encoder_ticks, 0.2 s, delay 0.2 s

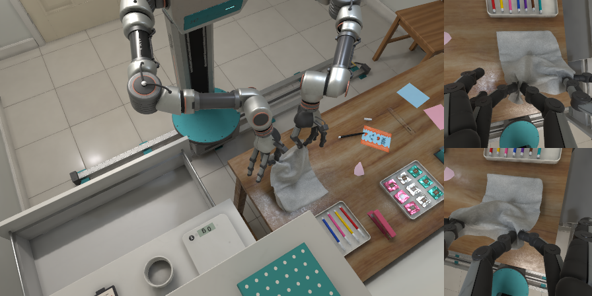R joints 79 26 -93 93 63 -66 150, 708 -84 881, 36 18 -91, 22 -97 -10, 0, tips 0 -10 145, 23 100 132, 0 7 145, -23 99 132. L joints 92 17 -106 66 -92 54 -48, 711 37 893, 36 -19 -91, -19 -97 12, 1, tips 0 11 145, 23 -64 146, 0 -7 144, -23 -64 147. Torso joints 668. Base. Camera 1046 -501 1857, -42 25 -87, 50 87 1
2951,2342,994,3102,2766,1299,3760,0,0,-10,145,23,100,132,0,7,145,-23,99,132,3093,2239,842,2795,1003,2667,1505,1,0,11,145,23,-64,146,0,-7,144,-23,-64,147,668,0,0,2048

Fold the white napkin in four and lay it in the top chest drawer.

2913,2344,1002,3104,2849,1273,3734,0,0,-8,144,23,102,129,0,1,142,-23,99,132,3039,2241,848,2789,1066,2713,1466,0,0,7,144,23,-64,146,0,-1,141,-23,-64,146,668,0,0,2048
